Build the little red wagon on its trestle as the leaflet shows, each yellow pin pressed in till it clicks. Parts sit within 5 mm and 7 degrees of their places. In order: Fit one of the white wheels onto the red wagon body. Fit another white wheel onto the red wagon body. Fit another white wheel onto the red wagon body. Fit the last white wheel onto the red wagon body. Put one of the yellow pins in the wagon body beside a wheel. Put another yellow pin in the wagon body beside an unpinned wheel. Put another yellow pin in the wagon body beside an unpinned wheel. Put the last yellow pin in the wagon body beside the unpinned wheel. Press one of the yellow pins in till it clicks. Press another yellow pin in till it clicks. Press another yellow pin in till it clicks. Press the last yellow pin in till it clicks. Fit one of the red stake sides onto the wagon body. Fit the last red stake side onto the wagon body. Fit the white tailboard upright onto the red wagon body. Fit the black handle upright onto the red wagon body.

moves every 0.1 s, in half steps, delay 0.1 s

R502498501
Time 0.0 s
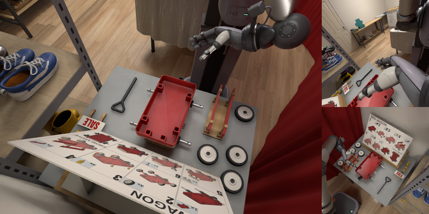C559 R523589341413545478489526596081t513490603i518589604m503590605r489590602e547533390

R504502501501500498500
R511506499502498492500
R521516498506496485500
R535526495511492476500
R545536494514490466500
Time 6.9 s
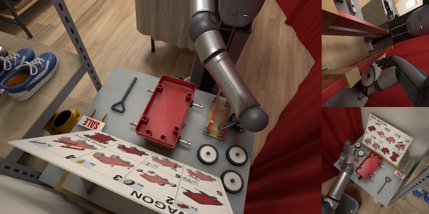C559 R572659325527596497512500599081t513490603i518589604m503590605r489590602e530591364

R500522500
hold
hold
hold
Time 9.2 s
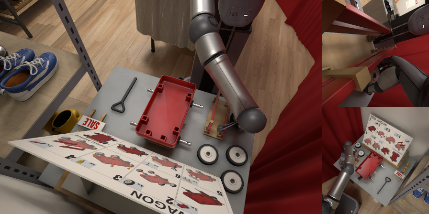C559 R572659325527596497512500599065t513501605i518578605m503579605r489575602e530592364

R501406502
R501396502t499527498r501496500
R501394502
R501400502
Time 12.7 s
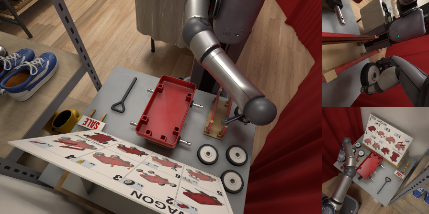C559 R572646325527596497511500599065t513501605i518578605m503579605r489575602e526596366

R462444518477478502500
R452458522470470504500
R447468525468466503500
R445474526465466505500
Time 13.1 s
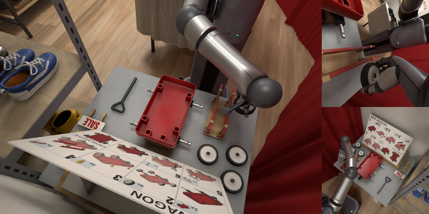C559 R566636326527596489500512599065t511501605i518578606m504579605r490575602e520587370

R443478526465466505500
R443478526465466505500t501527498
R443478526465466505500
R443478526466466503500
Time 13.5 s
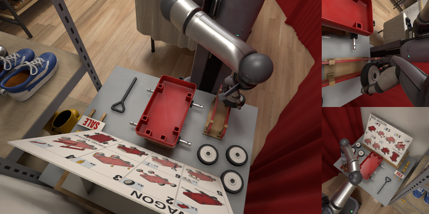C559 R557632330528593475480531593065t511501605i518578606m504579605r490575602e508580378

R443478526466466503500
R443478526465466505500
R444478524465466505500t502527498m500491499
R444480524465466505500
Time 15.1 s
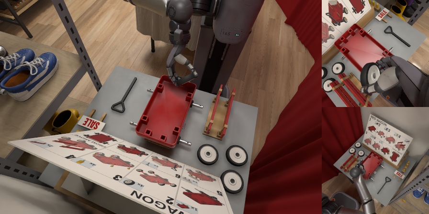C559 R517623344557559443431572505065t513501605i518578606m504578605r490574602e470595429

R442496521465466505500
R443498519465466505500
R443500519465466505500
R441502519466466503500
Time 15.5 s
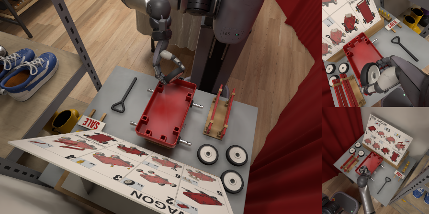C559 R508622348567549445431568476065t513501605i518578606m504578605r490574602e469609444

R441504519465466505500
R441508519465466505500
R443516517465466505500
R443524517463466504500e522542539
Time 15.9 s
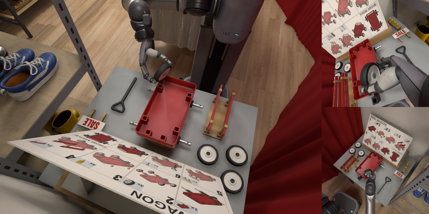C559 R498622351577540450437559450065t513501605i518578606m504578605r490574602e471619455

R441534517463466504500
R441544519463466504500
R441556519465466505500
R443568517465468505500
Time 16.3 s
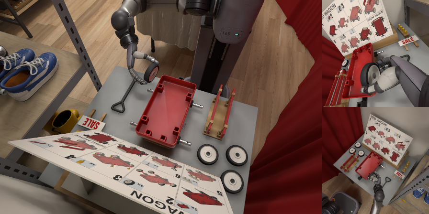C559 R488627354586532459448546427065t513501605i518578606m504578605r490574602e475626460

R451578513469472506500
R461584512474476505500
R475584508482484503500t502527498m500491500
R489578503
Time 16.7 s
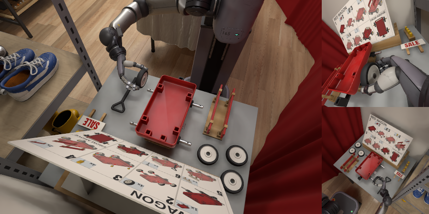C559 R479639357591527469461530413065t513501605i518578606m504578605r490574602e477632460

R502564499
R514550496499498502500
R518530495
R518516495e500500500
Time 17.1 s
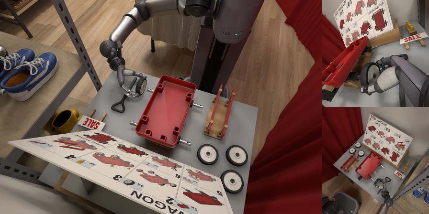C559 R478651357592526471465526410065t514501605i518578605m503578605r490574602e478636459

R514504496e498494501
hold
hold
hold
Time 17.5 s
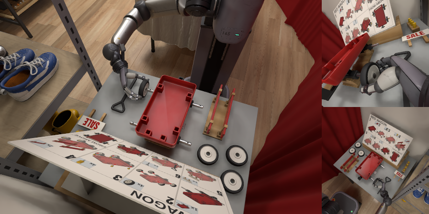C559 R480653357592527472465526410065t514501605i518578605m503578605r490574602e478636459

hold
Rt499527498
hold
R502500499
hold
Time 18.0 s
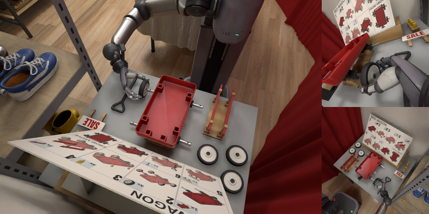C559 R480653357592527472465526410065t513501605i518578605m503578605r490574602e477636459

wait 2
R503498497
R505498495499502498500
R508498494
R512498495
R514498494
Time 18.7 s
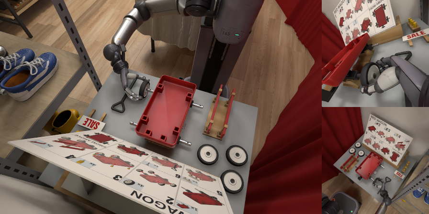C559 R481653356592526471465526410065t513501605i518578606m503578605r490574602e478636459

R514498494
R516498494
R519498493
R519500493
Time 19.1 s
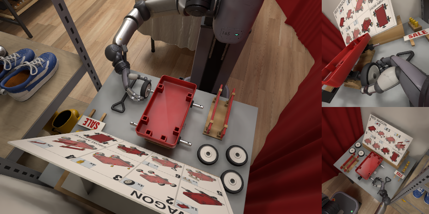C559 R483653355592525471464526410065t513501605i518578605m503578605r490574602e478636459

R516500494
R514500494
R516500494
R516500494
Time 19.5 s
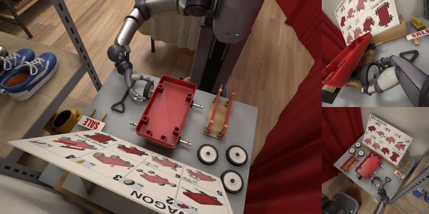C559 R485653354592525471464526410065t513501605i518578605m503578605r490574602e478636459

R516500494
R516500494
R514500494
R514500494
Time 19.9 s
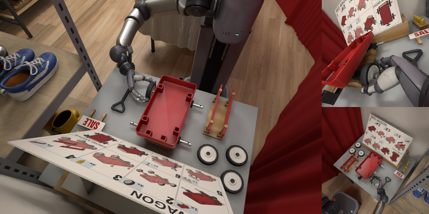C559 R488653353592525471464526410065t513501605i518578605m503578605r490574602e477636459

R514500494
R517500492
R516500494
R512500495
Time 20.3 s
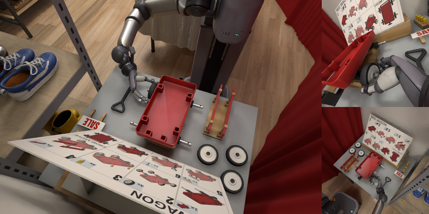C559 R490653353592526471464526410065t513501605i518578605m503578605r490574602e477635459

hold
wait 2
Rt500514500i499492500m500496500r500498500
Rt500501500i500500501m500499500r500500501
Rt500499500i500502500m500502500r500502500
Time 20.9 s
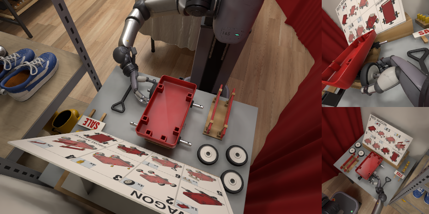C559 R491653352592525471464526410065t513500605i518578605m503578605r490574602e477635459

Rt500498500i500503500m500503500r500503500
Rt499497501i500503500m500504500r500504500
Rt500497500i500503500m500504500r500504500
R502498499t500498500i500502500r500507500
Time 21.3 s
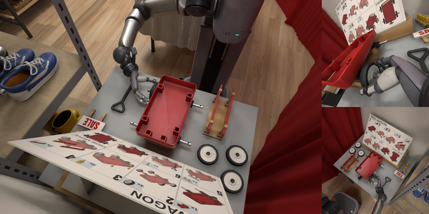C559 R491653352592526471464526410072t513497605i518581606m503581606r489577603e477635459

Rt500499500i500502500
Rr500504499
hold
hold
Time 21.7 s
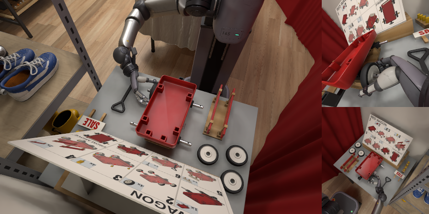C559 R491653352592526471464526410077t513495605i518585606m503584605r489584602e477635459

R495498503t500495499i500504499m500505500r500505500
R486494504
R473490509m500504500r500504500
R464482511
R464466511
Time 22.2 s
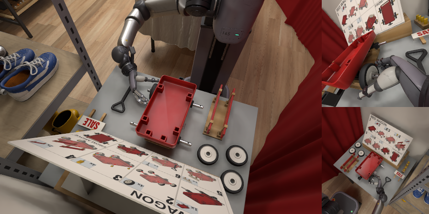C559 R489653353592526471464526410081t513490604i518588605m503589606r489589602e477635459

R468450510
R482430505
R496416501499498502500i500501500
R511408489497496510500e484466489
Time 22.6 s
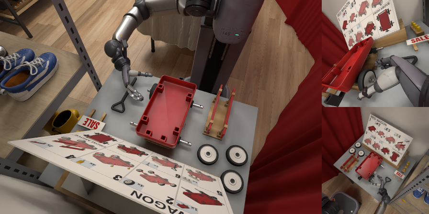C559 R483645354592525471464526410081t513490603i518588605m503589606r489590602e477634459

R526410480495492517500e479456480
R542422468494488528500
R553438459492484537500
R561458453491482541500
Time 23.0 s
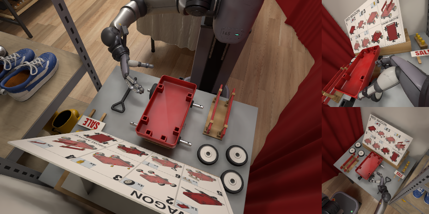C559 R486631352591533474466521408081t513490603i518588605m503589606r489590602e474628456

R563472451490480545500
R563486451490480545500
R563494453490480545500
R565498454488482544500
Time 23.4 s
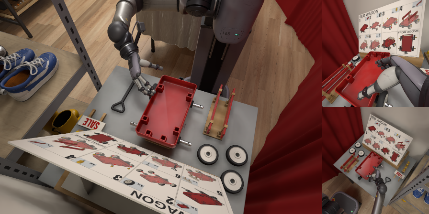C559 R496626344582553481473508404081t513490603i518588605m503589606r489590602e470617448

R565500454490482545500
R567502452490482545500
R565502452490480543500
R567502452490480543500
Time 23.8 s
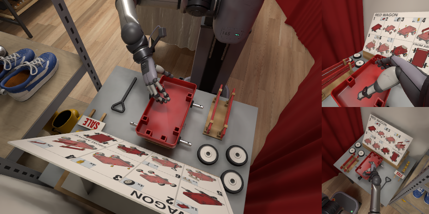C559 R506626336568572485483496402081t513490603i518588605m503589606r489590602e468605439

R567502454490480543500
R567502454490482545500
R567502454488482544500
R567502454488482544500
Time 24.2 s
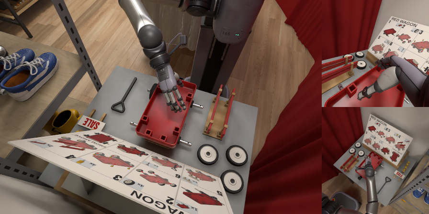C559 R516628329549586488497488401081t513490603i518588605m503589606r489590602e471592428

R567502454490480545500
R567504454490480545500
R567506454490480545500
R567510454490482545500
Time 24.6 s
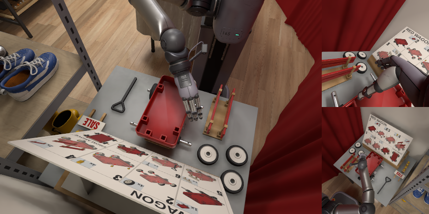C559 R527629321526596486512483402081t513490603i518588605m503589606r489590602e478579415

R566512456490482543500
R568512457488482542500
R568512457488480542500
R568514457488480544500
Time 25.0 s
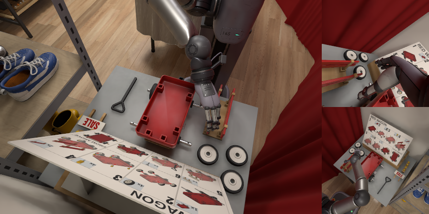C559 R537631313503598482527482405081t513490603i518588605m503589606r489590602e489570403

R566514456490480545500
R568514457490482545500
R568514457490482545500
R568514457490480545500
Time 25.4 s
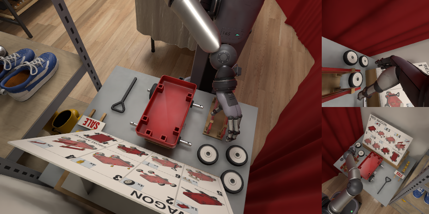C559 R547633305480595475542485410081t513490603i518588605m503589606r489590602e503566392

R566516456490480545500
R564520458490480545500
R561526459488482542500
R553538467490484535500
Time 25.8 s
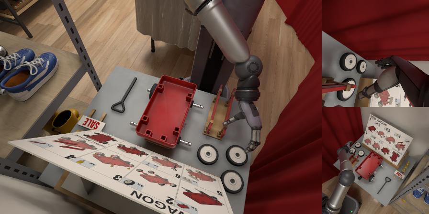C559 R557636297460585466555493417081t513490603i518588605m503589606r489590602e519566383

R541552474492488527500
R525560484
R512560493498496508500
R504550499
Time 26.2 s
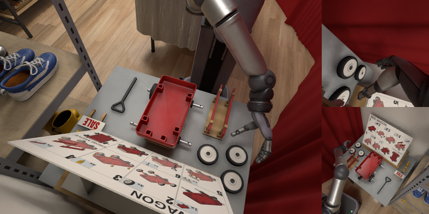C559 R564643292448575459562500421081t513490603i518588605m503589606r489590602e530571377

R502534501
R501518502
hold
hold
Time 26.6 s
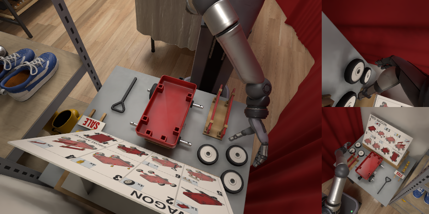C559 R565650292448575459562500422081t513490603i518588605m503589606r489590602e532574374

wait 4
R499498502
hold
hold
hold
R500506500t500503501i500498501m500497500r500497500
R499518502e496516491
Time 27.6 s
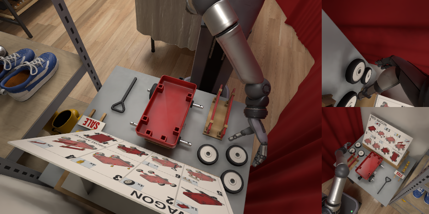C559 R565651292448575459562500422081t513490603i518588605m503589606r489590602e531574374

R499532502498502501500e497524487
R501542502
R501544502
R502542501
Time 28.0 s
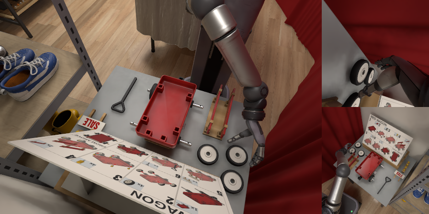C559 R564655292447574458562500421081t513493604i518586605m503586606r489587602e531577372

R500532500
R502522501
R501512502
hold
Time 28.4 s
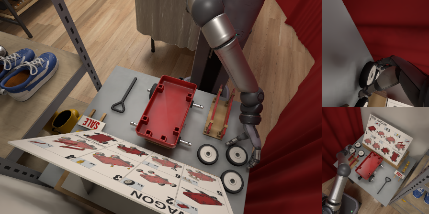C559 R564661292447574458561499421081t513493604i518586605m503586606r489587602e532581370

hold
Rt500505500i500497500m500497500r500495500
Ri500489500m500489500r500489500
Rt500505500r500494500
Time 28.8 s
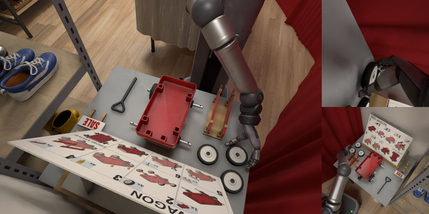C559 R564662292447574458562499421078t513494605i518585606m503585606r489585602e532582370

Rt500504500i500497500m500496500r500495500
Rt500506501i500499500m500501500r500496500
Rt500517502i499493501m500498500r500496500
Rt500527500i499486501m500493500
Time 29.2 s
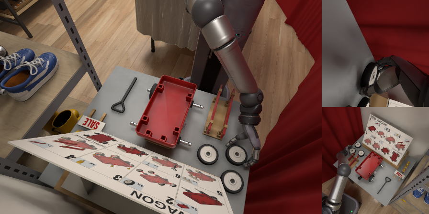C559 R564662292447574458562499421068t513498604i518579605m503579606r489576602e532582370

Rt501528498i499483500m500491499
Rt501526498m501490499
Ri500482500
hold
Rm500491499
